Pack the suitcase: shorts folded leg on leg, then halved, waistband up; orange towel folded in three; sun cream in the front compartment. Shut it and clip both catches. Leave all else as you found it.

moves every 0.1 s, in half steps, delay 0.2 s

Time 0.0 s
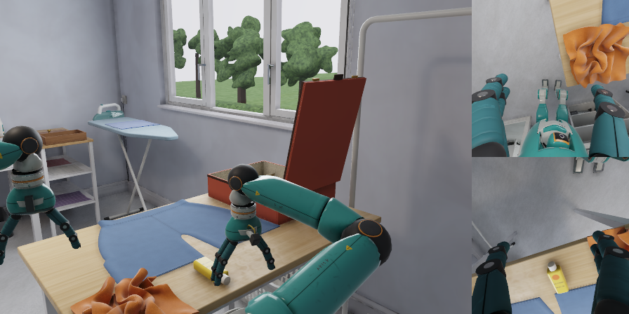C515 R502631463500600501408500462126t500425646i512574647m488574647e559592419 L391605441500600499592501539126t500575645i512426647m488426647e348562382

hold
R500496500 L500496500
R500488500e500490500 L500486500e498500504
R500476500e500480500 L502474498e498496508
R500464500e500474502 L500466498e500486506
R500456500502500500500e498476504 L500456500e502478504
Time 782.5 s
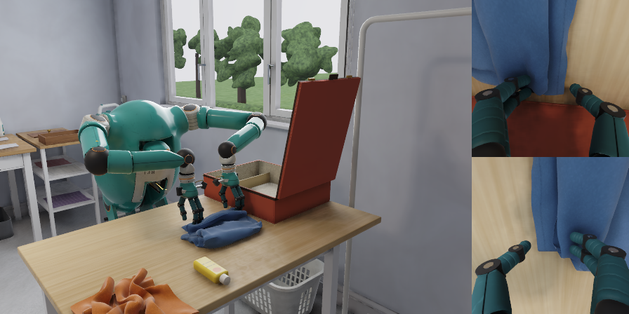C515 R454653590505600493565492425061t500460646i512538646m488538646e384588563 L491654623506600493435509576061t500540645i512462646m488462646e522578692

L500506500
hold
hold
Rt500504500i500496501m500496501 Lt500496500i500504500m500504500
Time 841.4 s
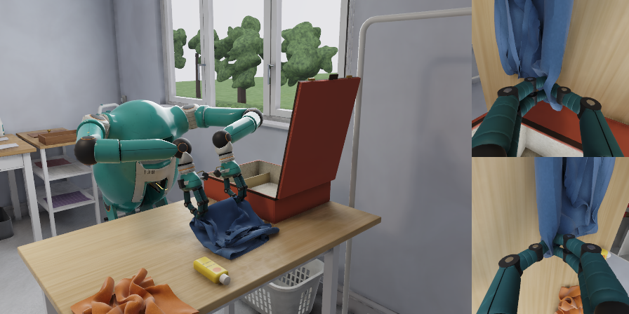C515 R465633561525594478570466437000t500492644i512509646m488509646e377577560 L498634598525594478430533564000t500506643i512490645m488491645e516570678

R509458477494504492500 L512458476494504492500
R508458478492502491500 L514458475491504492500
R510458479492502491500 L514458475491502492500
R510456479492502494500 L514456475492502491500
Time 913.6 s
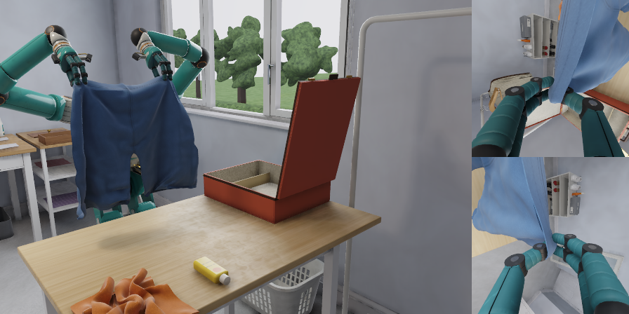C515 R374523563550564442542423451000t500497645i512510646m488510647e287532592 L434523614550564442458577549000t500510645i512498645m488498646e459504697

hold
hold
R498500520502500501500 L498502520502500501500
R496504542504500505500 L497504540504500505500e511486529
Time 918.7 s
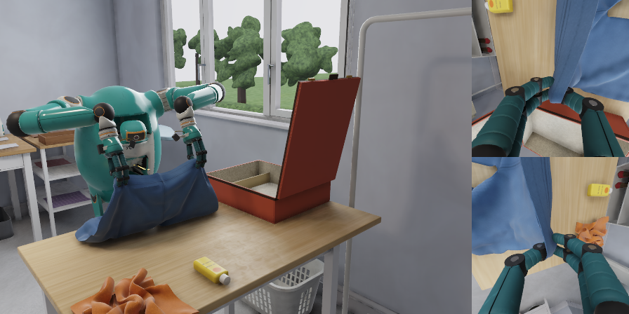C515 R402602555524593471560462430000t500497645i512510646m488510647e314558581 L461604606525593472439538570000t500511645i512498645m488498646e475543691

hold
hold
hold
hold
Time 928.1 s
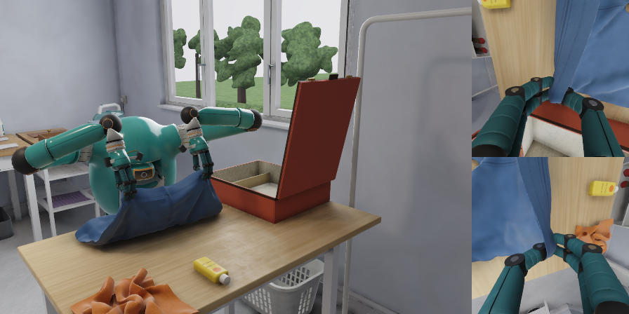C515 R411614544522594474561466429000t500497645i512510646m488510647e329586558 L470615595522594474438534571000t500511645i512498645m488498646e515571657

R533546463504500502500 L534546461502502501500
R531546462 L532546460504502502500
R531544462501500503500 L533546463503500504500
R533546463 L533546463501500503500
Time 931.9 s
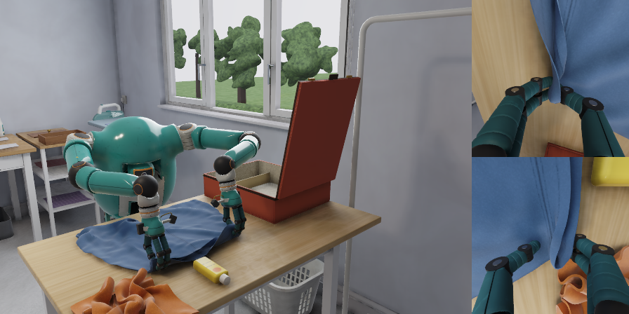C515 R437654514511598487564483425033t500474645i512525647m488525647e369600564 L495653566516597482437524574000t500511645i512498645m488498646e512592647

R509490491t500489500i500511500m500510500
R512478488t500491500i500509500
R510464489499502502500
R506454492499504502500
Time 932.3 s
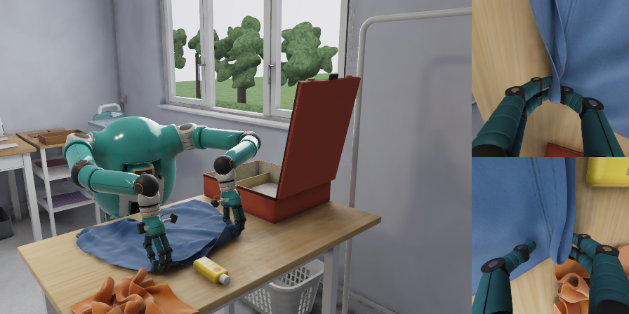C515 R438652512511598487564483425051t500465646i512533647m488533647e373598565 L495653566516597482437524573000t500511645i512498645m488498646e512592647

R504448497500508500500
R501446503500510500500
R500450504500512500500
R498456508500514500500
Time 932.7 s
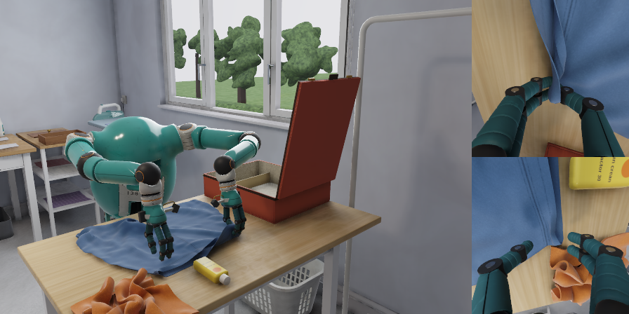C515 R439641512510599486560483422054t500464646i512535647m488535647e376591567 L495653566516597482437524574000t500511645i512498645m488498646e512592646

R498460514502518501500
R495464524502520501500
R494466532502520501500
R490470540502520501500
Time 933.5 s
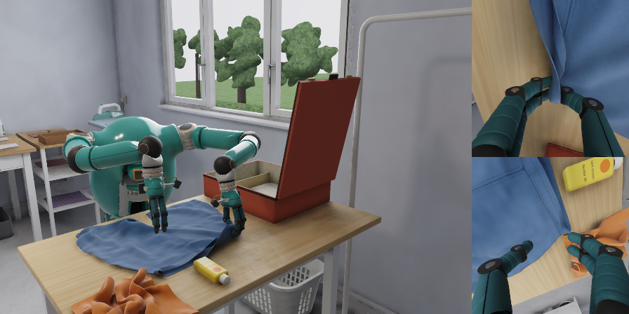C515 R436625525505599486536485408054t500464646i512535647m488535647e368586563 L495653566516597482437524574000t500510645i512498645m488498646e512592647

R493492534502510501500
R496494522502508501500
R498498510
hold
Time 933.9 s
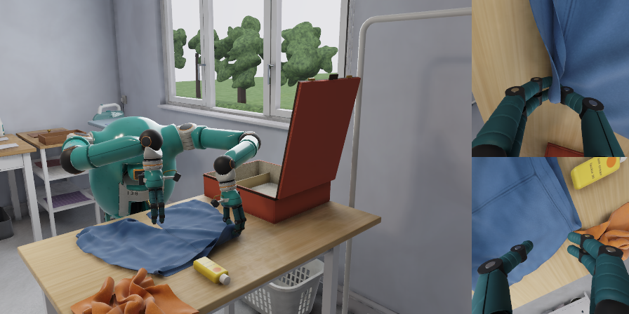C515 R434623533504599486527486405054t500464646i512535647m488535647e364586562 L495653566516597482437524573000t500510645i512498645m488498646e512592647

hold
R503500517502504501500t500502500i500498500m500498500
R504500539502512501500t500504500i500497500m500497500e498490499
R505502560502518501500t500502500i500498500m500498500e489480499
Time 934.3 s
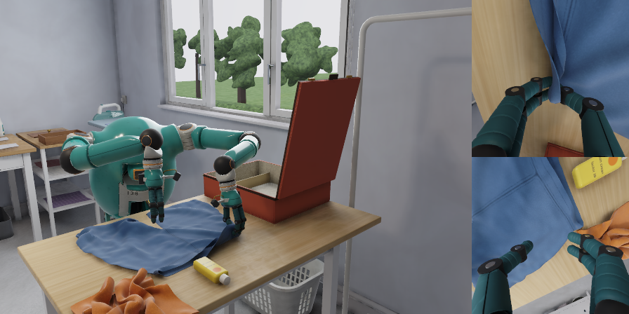C515 R434623534503599487526487404053t500464646i512535647m488535647e364586562 L495653566516597482437524574000t500510645i512498645m488498646e512592647

R507502574503522499500e494482499
R508504581503526499500e499478502
R507506583504526500500e507482503
R510504582504526500500e511492505
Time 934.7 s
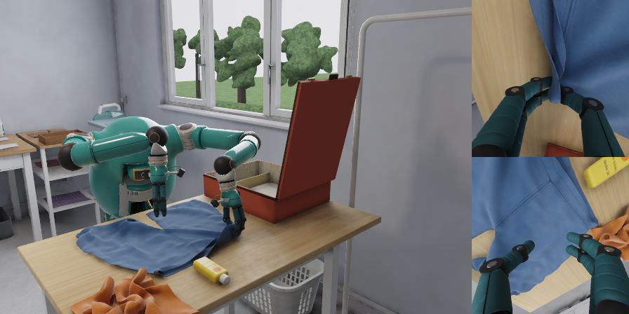C515 R436624550501599488510488401050t500466646i512533647m488533647e363582562 L495653566516597482437524574000t500510645i512498645m488498646e512592646

R510510582504526500500e519490507
R511508580504526500500e520480509
R512508578504526500500e522486510
R513508579503524499500
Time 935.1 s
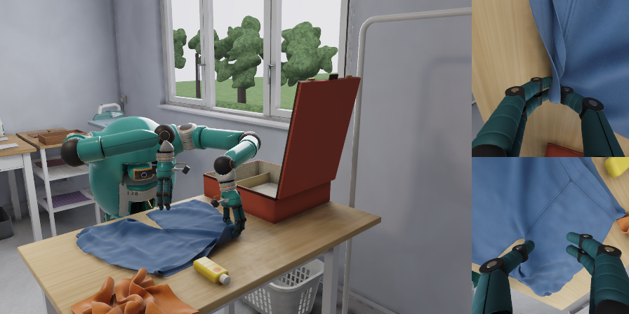C515 R438625568499600490490490401050t500466646i512533647m488533647e366579563 L495653566516597482437524574000t500510645i512498645m488498646e512592646

R513512579502524501500
R516512578504526502500
R516510578504526500500
R516512578503524499500
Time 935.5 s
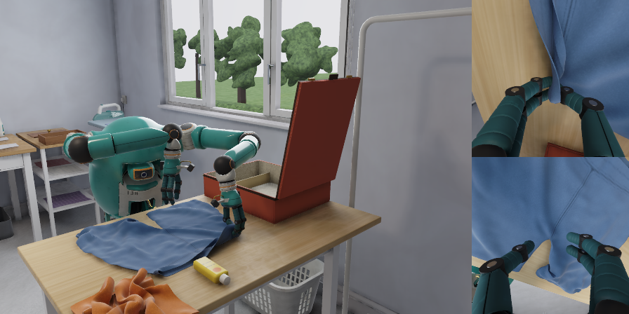C515 R442628587497600493469493405050t500466646i512533647m488533647e373578566 L495653566516597482437524574000t500510645i512498645m488498646e512591646

R516512578501522498500
R517516577500520500500
R519518577500520500500
R520518578501522498500
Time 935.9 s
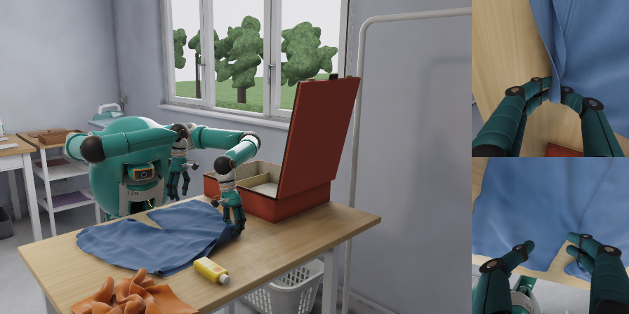C515 R445631605496600494454493412050t500466646i512533647m488533647e382579571 L495653566516597482437524574000t500510645i512498645m488498646e512591646

R519520577503522499500
R519522576502522501500
R522522575500522500500
R522524575501520498500
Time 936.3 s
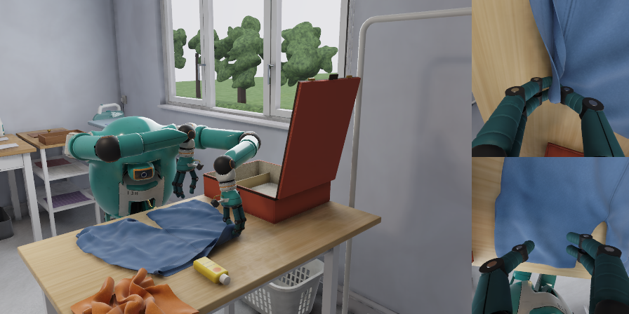C515 R449635620496600495441494419050t500466646i512533647m488533647e392581579 L495653566516597482437524574000t500510645i512498645m488498646e512591646

R522526575501520498500
R521524568501520498500
R519520558501516498500
R513516542500512500500
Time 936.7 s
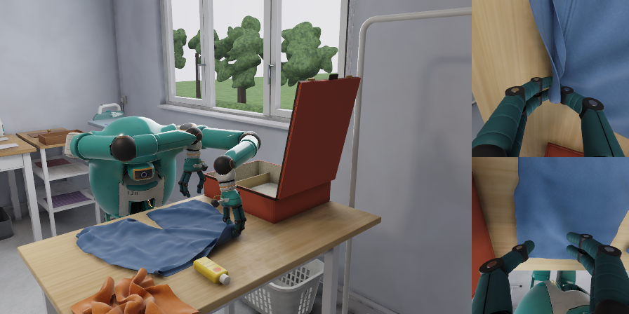C515 R454640636496600496429494430050t500466646i512533647m488533647e401583588 L495653566516597482437524574000t500510645i512498645m488498646e512591646

R510510529500508500500
R506506516501504498500
hold
hold
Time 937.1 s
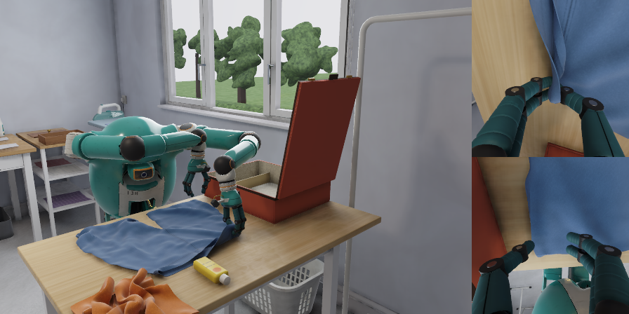C515 R456643643496600497425495434050t500466646i512533647m488533647e405584594 L495653566516597482437524574000t500510645i512498645m488498646e512591646

hold
hold
R502506501
R503512504
R505522509
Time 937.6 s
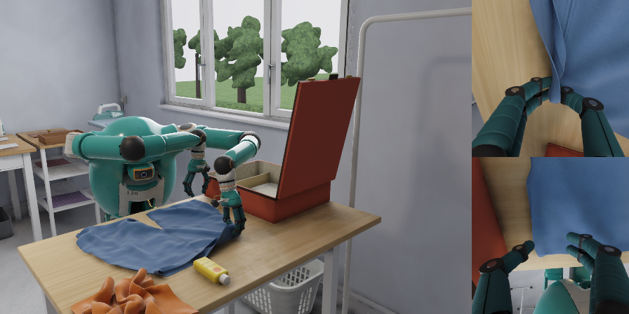C515 R456643643496600497425495434050t500466646i512533647m488533647e405584593 L495653566516597482437524574000t500510645i512498645m488498646e512591647

R506528512
R506530512
R506530510
R506526510
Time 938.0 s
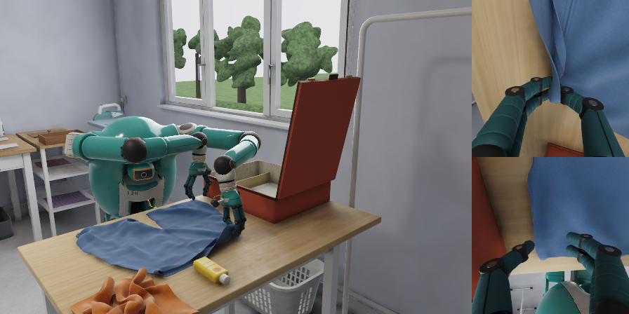C515 R458649645496600497425495434050t500466646i512533647m488533647e407587595 L495653566516597482437524573000t500510645i512498645m488498646e512591647

R505522509
R504518506
R503512504
R501506503
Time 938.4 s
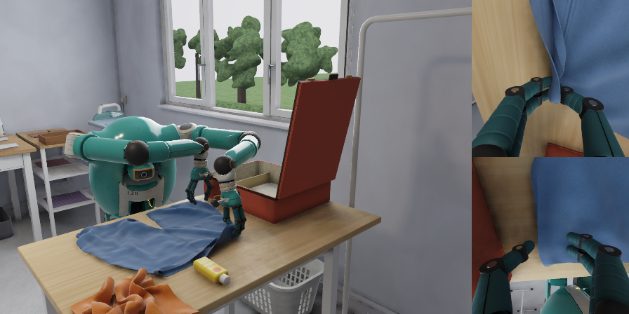C515 R459654647496600497425495434050t500466646i512533647m488533647e408590597 L495653566516597482437524573000t500510645i512498645m488498646e512591647

hold
R500500500
hold
hold
R500502500
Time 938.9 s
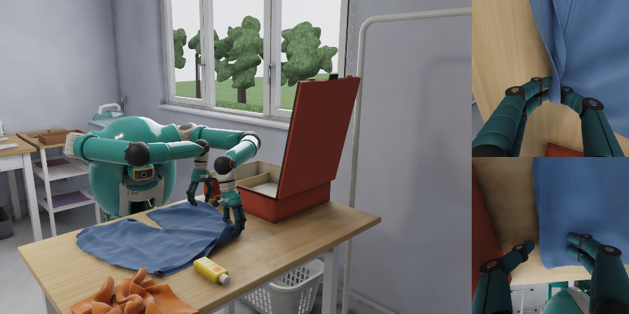C515 R459655647496600497425495434050t500466646i512533647m488533647e408591598 L495653566516597482437524574000t500510645i512498645m488498646e512591647

R500504500
R500506500
R500506500
R500504500
R500504500
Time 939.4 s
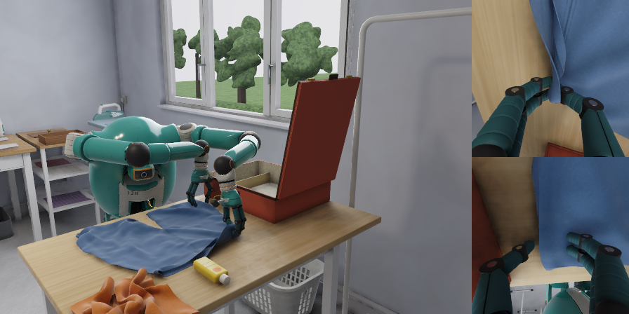C515 R459656647496600497425495434049t500466645i512533647m488533647e408591598 L495653566516597482437524573000t500510645i512498645m488498646e512591647

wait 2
R500504500499502502500t500505500i500495500m500495500
hold
Ri500495500m500495500
R499504497t500505500i500495500m500495500
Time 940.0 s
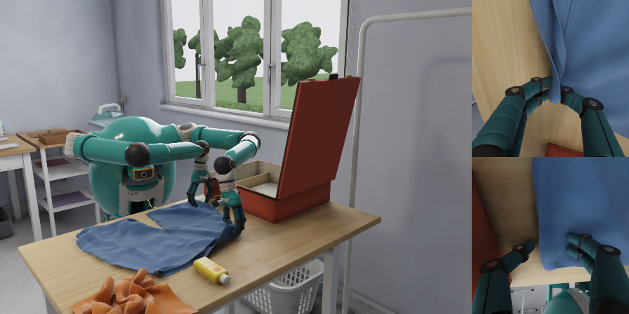C515 R459656647496600497424495435044t500468645i512530647m488530647e408591598 L495653566516597482437524573000t500510645i512498645m488498646e512591647

Rt500505500i500495500m500495500
Rt500505500i500495500m500495500
Rt500505500i500495500m500495500
Rt500505500i500495500m500495500
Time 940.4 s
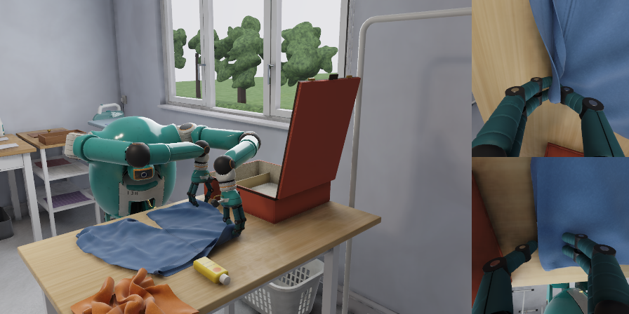C515 R459656647496600497424495435034t500473645i512524647m488524647e408591598 L495653566516597482437524573000t500510645i512498645m488498646e512591647

Rt500505500i500495500m500495500
Rt500505500i500495500m500494500
R498506499t500505500i500495500m500494500
Rt500505500i500495500m500494500
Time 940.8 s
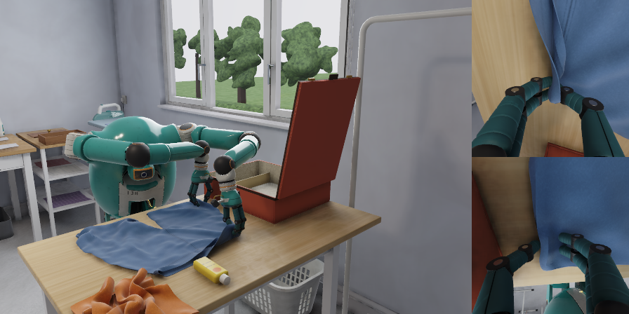C515 R459656647496600497424495435024t500477645i512519647m488519647e408591598 L495653566516597482437524574000t500510645i512498645m488498646e512591646

Rt500505500i500495500m500494500
R498504499t500505500i500494500m500494500
Rt500505500i500494500m500494500
Rt500505500i500494500m500493500
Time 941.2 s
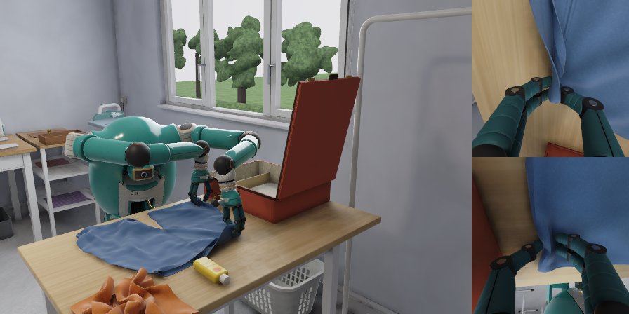C515 R459656647496600497424495435015t500482646i512514647m488514647e408591598 L495653566516597482437524574000t500510645i512498645m488498646e512591646

Rt500505500i500494500m500493500
Rt500505500i500494500m500493500
R502506501t500505500i500494500m500493499
Rt500506500i500494499m500493499
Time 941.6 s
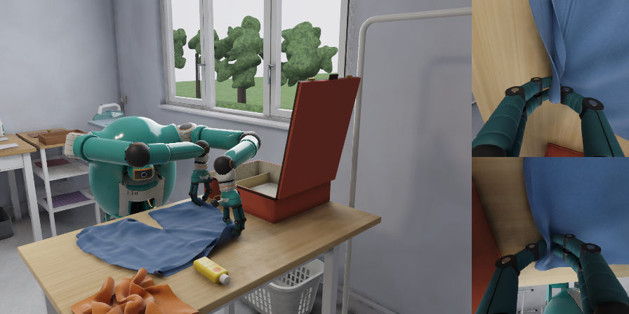C515 R459656647495600496424494435002t500488646i512508647m488508648e408591598 L495653566516597482437524574000t500510645i512498645m488498646e512591646

R502504501t500506499i500493499m500498499
Rt500507497i500494497m500493497
Rt500518491i500485493m500484493
Rt500527484i500478488m500476488
Rt500529482i500476487m500474486
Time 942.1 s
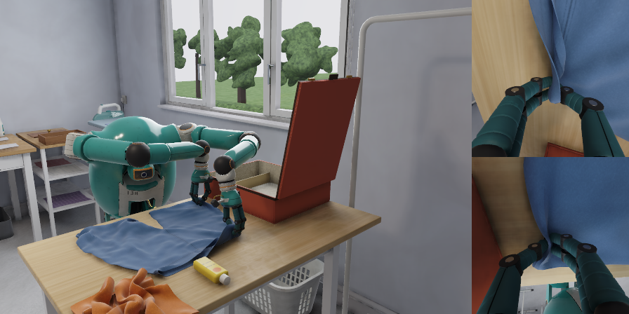C515 R459656647495600496424494435000t500490646i512506647m488506647e408591598 L495653566516597482437524574000t500510645i512498645m488498646e512591647

hold
hold
Rm500475487
R500506500
hold
hold
hold
R499504502
hold
hold
hold
R500506500
hold
hold
hold
R500504500
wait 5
R498498499 L501496498499494502500
R496488498501500498500 L499492497498486504500
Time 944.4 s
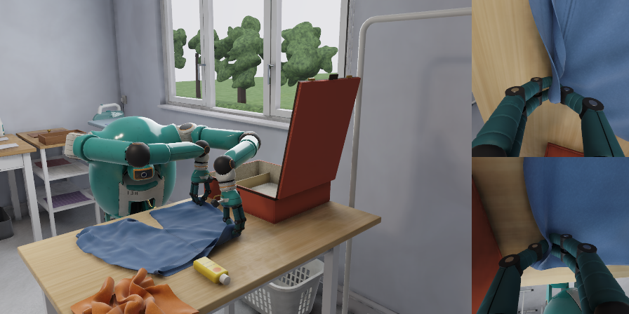C515 R459656647496600497424494435000t500490646i512505647m488506647e408591598 L495653566516597482437524574000t500510645i512498645m488498646e512591647

R494476495504498497500 L496488498496478505500
R489468490504498495500 L493484497495474506500
R488466488504500495500 L493482497494472508500
R486466487504500495500 L491484496494470508500
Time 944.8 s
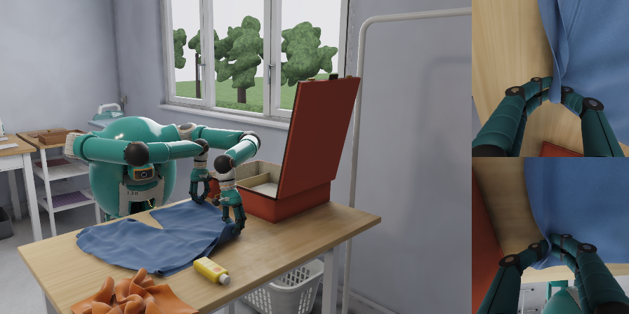C515 R457651646498600498425497434000t500490646i512506647m488506647e406589594 L495651565515597482425523562000t500510645i512498645m488498646e512591646

R486466487504500495500 L494484495495470506500
R484468486 L492484494495470506500
R483470485504500497500 L490484493494470508500
R483472485504500495500 L490484493494470508500
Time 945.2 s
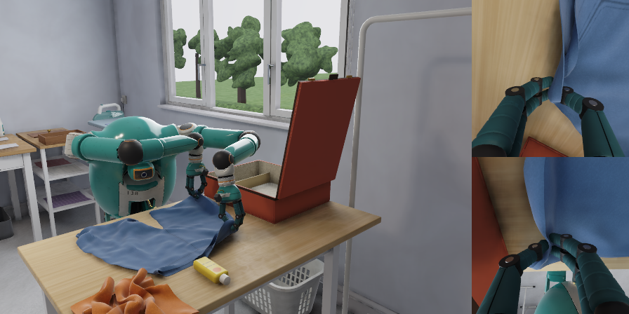C515 R455645643501600501424501434000t500490646i512506647m488505647e402586589 L493648564514597481414521545000t500510645i512498645m488498646e511590645

R482474482504500495500 L490486493495472506500
R482474482504500497500 L489486495495472506500
R480474482504500497500 L488486492494470508500
R480476482504500495500 L488486492494470508500
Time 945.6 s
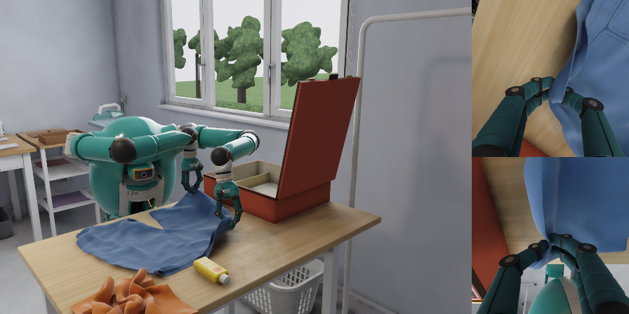C515 R451639640504600504425506435000t500490646i512506647m488505647e397583583 L491644563513597480405518524000t500510645i512498645m488498646e511589644

R479478479504500495500 L486488491495470506500
R477478478504500495500 L485488490495472506500
R474478476504500495500 L485488489496472509500
R472480476504500495500 L485486489496470509500
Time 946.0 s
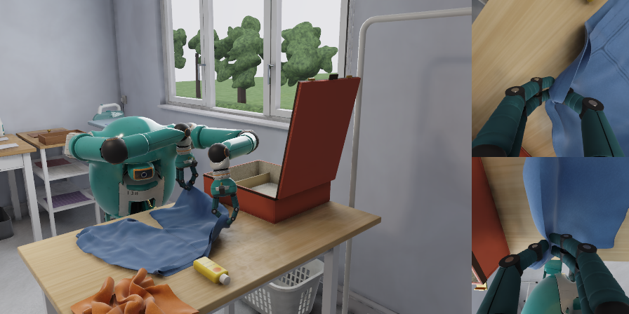C515 R446633635508599507425511435000t500490646i512506647m488505647e390582577 L488641561512597479401512498000t500510645i512498645m488498646e509589642

R473480474504500495500 L484486488496470509500
R471480473504500495500 L482488487494470508500
R470482470504500495500 L482490487494470508500
R468484469504500495500 L482488487496472509500
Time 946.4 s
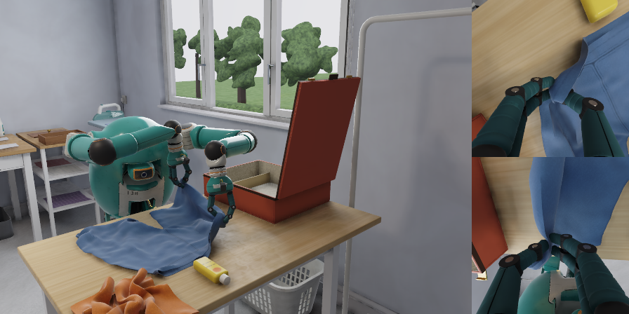C515 R439628629512599510425516435000t500490646i512506647m488505647e381582570 L484638558511597478403505475000t500510645i512498645m488498646e507589640

R466484469504500495500 L480488486496472509500
R466484469504500495500 L478488485495470506500
R470486470504500495500 L480490486495474506500
R473490474504500497500 L484492488497478507500
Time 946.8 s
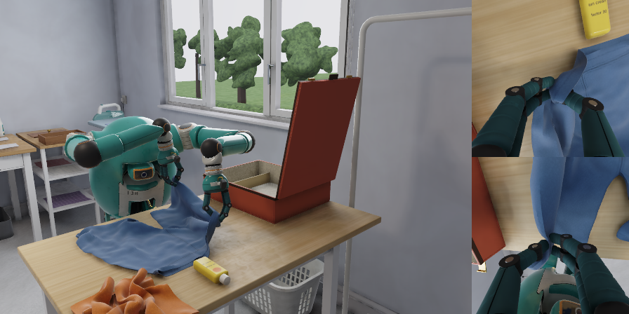C515 R432624622516598514426521436000t500490646i512506647m488505647e370583564 L480636555510597477411498454000t500510645i512499645m488498646e505588636

R478492481503500499500 L489494490497482505500
R484494486 L490496493498488504500
hold
hold
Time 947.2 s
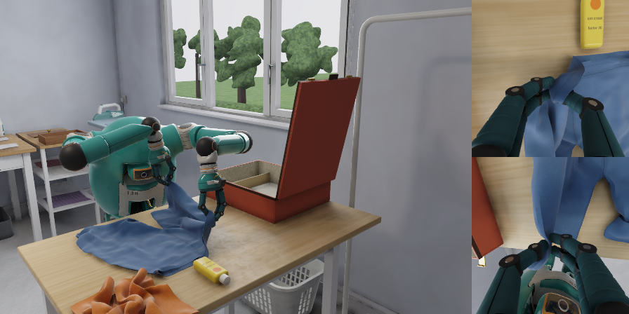C515 R428623618518597516426524437000t500490646i512506647m488505647e362583561 L477634553509597476418494443000t500510645i512499645m488498646e503588634

R500500500501500498500
hold
hold
hold
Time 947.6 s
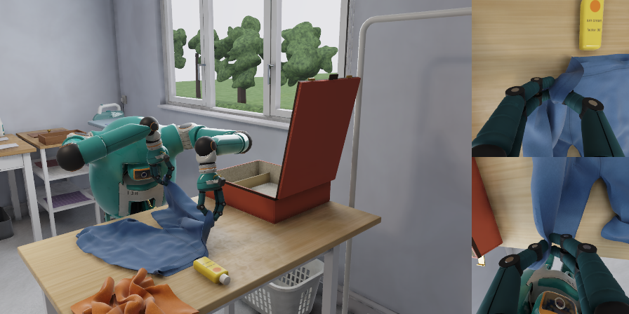C515 R427623617519597516427525437000t500490646i512506647m488505647e361584561 L477634553509597476418493443000t500510645i512499645m488498646e503588634

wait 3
B501496500
B503489500
B505482500
B506476500
